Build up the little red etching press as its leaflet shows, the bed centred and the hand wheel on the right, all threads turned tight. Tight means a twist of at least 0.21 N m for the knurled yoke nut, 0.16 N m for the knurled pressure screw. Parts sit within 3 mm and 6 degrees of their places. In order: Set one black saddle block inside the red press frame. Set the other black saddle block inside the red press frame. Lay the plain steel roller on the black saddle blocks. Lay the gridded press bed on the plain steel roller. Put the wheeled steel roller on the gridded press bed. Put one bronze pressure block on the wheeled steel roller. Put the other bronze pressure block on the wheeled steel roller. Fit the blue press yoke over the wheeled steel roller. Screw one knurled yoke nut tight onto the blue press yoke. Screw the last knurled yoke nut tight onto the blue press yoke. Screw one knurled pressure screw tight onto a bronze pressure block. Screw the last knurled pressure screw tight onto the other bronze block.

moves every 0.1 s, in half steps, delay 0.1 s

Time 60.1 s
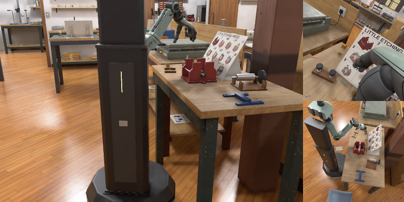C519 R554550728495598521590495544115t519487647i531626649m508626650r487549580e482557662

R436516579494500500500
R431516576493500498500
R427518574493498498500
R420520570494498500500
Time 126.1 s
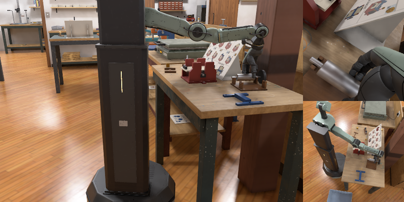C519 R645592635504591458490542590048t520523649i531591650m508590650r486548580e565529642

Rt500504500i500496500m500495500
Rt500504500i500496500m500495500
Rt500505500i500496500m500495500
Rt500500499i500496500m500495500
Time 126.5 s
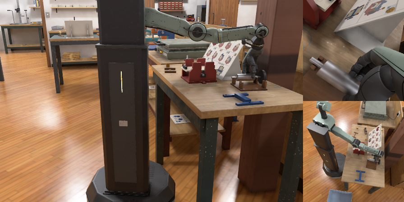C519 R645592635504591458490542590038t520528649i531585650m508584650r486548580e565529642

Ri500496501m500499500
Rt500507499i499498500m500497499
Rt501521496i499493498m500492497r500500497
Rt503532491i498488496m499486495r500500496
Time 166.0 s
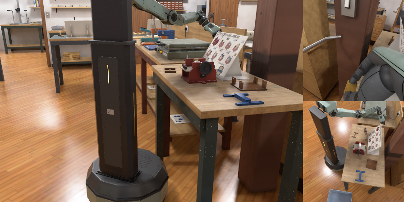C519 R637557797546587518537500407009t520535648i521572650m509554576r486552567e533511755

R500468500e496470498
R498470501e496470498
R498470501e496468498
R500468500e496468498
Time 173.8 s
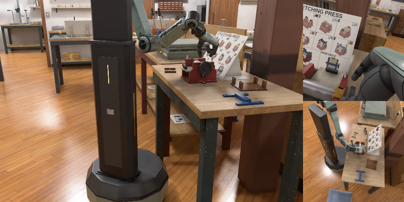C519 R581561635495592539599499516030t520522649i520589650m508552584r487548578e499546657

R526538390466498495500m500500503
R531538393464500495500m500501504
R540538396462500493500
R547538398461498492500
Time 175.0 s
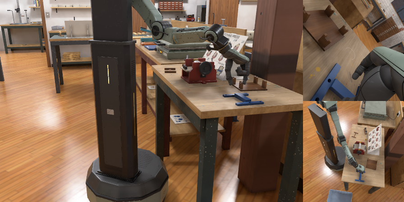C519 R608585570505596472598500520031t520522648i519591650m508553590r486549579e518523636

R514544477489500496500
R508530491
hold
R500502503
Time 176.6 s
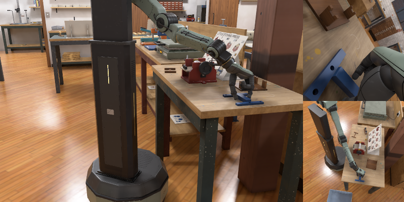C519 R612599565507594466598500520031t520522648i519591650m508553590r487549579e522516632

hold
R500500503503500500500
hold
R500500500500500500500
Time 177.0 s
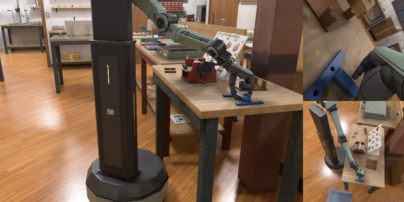C519 R612599565507594467598500520031t520522648i519591650m508553590r486549579e522516632

hold
Rt500501500i500497500
Rt500505500i500494500
Ri500494500
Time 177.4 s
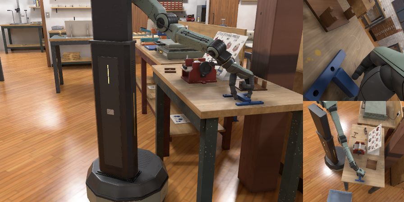C519 R612599565507594466598500520028t520523649i519588650m508553590r486549579e522516632

Rt500504500i501494500
Rt500503500i501494500
Rt500503500i501494500
Rt499504500i500494500
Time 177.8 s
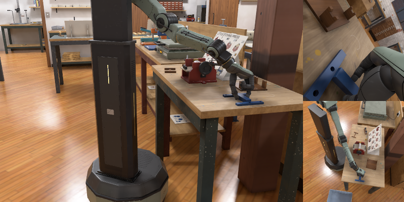C519 R612599565507594466598500520019t520528649i521580650m508553590r487549579e522516632

Rt499504500i500494500
Rt500504500i501494500
Rt500504500i500499499
Rt501500500i500497499
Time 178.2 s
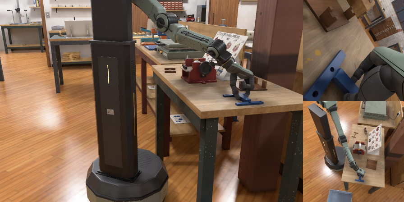C519 R612599565507594466598500520014t519532649i521577650m508553590r487549579e522516632

Rt501507499i501490498m500500499r500500499
Rt501513497i503483496m500499496r500500496
Rt502519494i504479493
R498496501i503480493m500500496r500500496
R498478501t501520494i503479493m500500496r500500497
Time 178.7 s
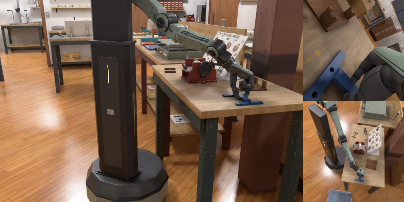C519 R612599565507594466598500520011t520533648i522574650m508552586r487549575e522517633

R500456503m500500496r500500497
R500440506m500500496r500501497
R493434514
R492432518t502520495i503480493m500500496r500501497
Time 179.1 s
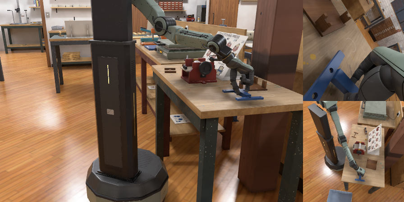C519 R611590567507594466598500520012t519533648i521573650m508552581r486549571e518524637

R491434526
R487436537m500500497r500501497
R483438544
R479444555m500501498r500502499
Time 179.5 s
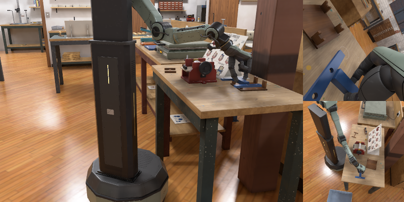C519 R609576573508594466598500520012t519533649i521574650m508553577r486551568e514531643

R475448569
R472452580
R467458590
R465464600
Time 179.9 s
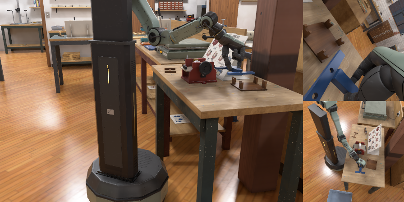C519 R603565589508594466598499520012t519533649i521573650m508553576r486552568e508540653

R462466605
R460466606501502502500
R460466606
R461466608
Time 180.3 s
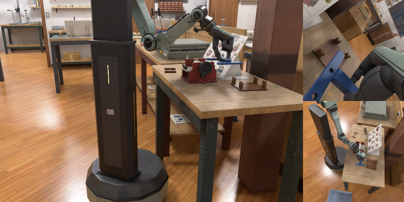C519 R594558612508594466598499519012t519533649i521573650m508553576r486552568e501548666

R461468608
R460468609
R460468609
R460470609
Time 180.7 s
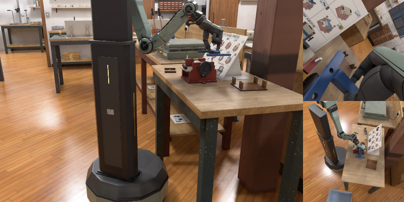C519 R586551635507594466598499519012t519533649i521573650m508553576r486552568e495553676

R461480611
R461496608
R465526594
R474552573
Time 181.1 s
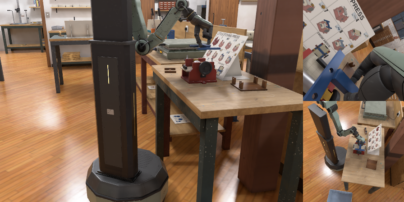C519 R577549658507594466598499519012t519533649i521573650m508553576r486552568e485556686

R486558542
R495546512
R500524500
R500506500t503521494m500501500
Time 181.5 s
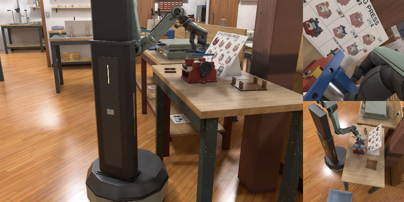C519 R574560666507594466598500519012t519532649i521573650m508553576r486552568e476558689

R500498503
hold
hold
hold
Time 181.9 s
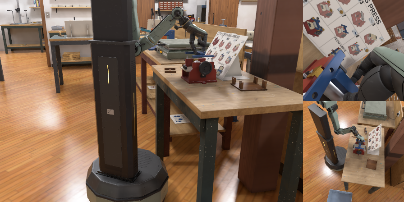C519 R574560666507594466598500519012t520533649i521574650m508554576r486552568e476558689

R502498499499500498500
R504500499499500496500
R503502500
R500504500
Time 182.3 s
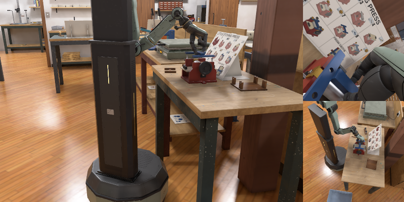C519 R575561666508594466598498519012t520533649i521574650m508554576r486552568e475558689

R498508501
R498508501
R500508500
R500508500
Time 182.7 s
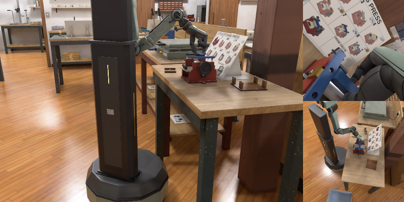C519 R575563666509594466598498519012t520533649i521574650m508554576r486552568e473558690

R498508501
R498508501
R500508500
R500508500
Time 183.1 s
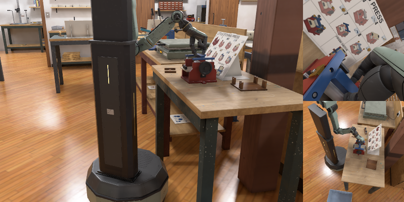C519 R575565666509594466598498519012t520533649i521574650m508554576r486552568e472558690

R500508500
R498506501
R498506501
R500508500
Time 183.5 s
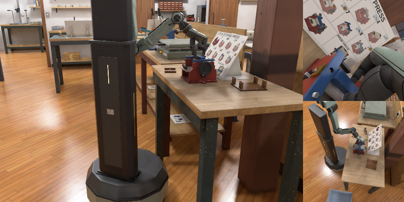C519 R575567666508594466598498519012t520533649i521574650m508554576r486552568e470558690

R500506500
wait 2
Rt502515497i502486496
Rt500504499i500496499
Rt500499500i500501500
R500494500
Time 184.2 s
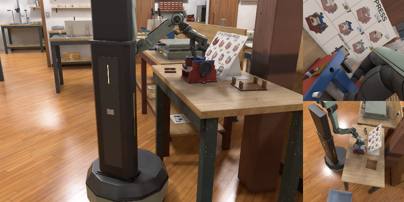C519 R575568666509594466598498519014t520532649i521575651m508554576r486552568e470558691

R499476498t500499500
R500454503i500500499
R503428519504490502500t500497500i499503500
R507416539508480503500t500494500i499509500m500501504r500498505
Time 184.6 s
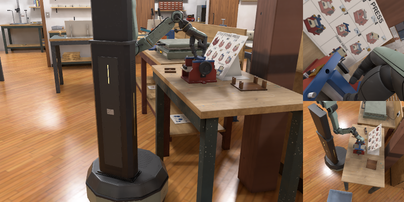C519 R575561667509594466598498520015t520531649i521575650m508554576r486552568e476558689

R516446571512470505500t500491500i499512500m500498508r500499506
R521488601514464507500t500491500i499511499m500496507r500499506
R523522612515460508500t500495500m500498508r500499506
R523542612516458510500t500499500m500500506r500498505
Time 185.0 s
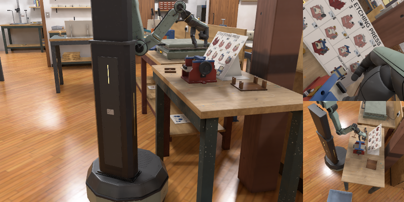C519 R579552684512596477590499543030t519521649i520588650m508551584r487551574e486556689

R522556608516456512500t500502500r500498504
R523566602516456512500
R522580592516458512500m499500501
R520590581513460512500
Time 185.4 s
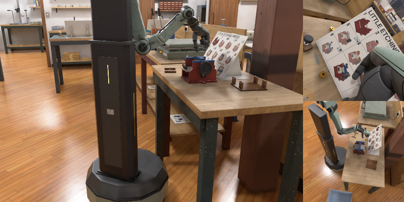C519 R584565708509599490572501569030t520522649i520590650m508552589r487548579e490555691

R513600563512464511500
R510602545511470509500
R505586524508480506500
R502562509505488503500
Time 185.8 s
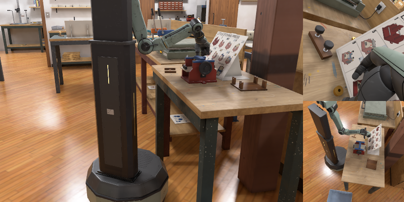C519 R587586720501600498553501585030t520522649i520590650m507552589r487548579e493554692

R498534501
hold
hold
hold
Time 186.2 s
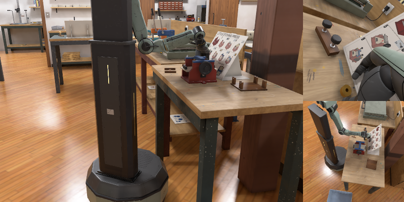C519 R587592721500600500550500587030t520522649i520590650m507552589r487548579e492555692

R500514500
R500526500498500501500
R500530500
R500528500
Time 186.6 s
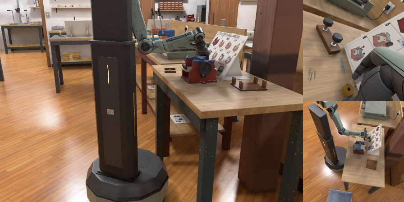C519 R587596721500600500550501587030t520522649i520590650m507552589r487548579e492555692

R500516500
R500504500
hold
hold
Rt500503500i500498500
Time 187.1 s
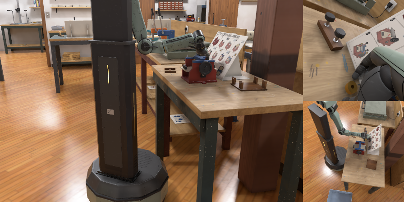C519 R587599721500600499550501587030t520522649i520590650m507552589r487548579e491555692

R500500500500498500500t500505500i500496500
Rt500505500
Rt500504500i500496500
Rt500504500i500496500
Rt500504500
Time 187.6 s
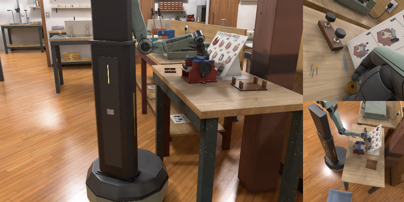C519 R587599721500600499549501587021t520528649i520586650m507552589r487548579e492555692

Rt500504500i500496500
Rt500504500
Rt500504500i500496500
Rt500504500i500496500
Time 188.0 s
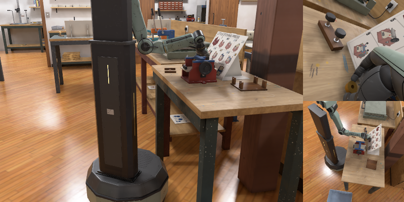C519 R587599721500600499549501587015t520533649i520582650m507552589r487548579e492555692

Rt500504500i500496500
Rt499504500i500496500
Rt499500500i499500500
Rt500504499i500497499
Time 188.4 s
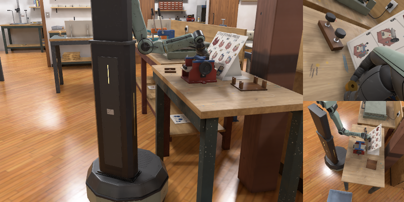C519 R587599721500600499549501587011t519535649i520580650m507552589r487548579e492555692

Rt501508497i501493498m501500497r500501497
Rt501510497i501490498m501500496r500500496
R500488500m500500496
R500470500500502500500m500500496r500500497
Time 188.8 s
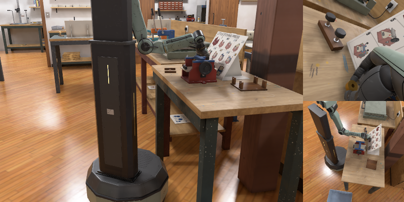C519 R587598721500600499549501587009t520537648i520579650m508552585r487548576e492555692

R500444494500504500500m500500496r500500497
R499416487500506500500m500500496r500500497
R502400475500508500500m500500496r500501497
R503400458500510500500m500500496r500501497
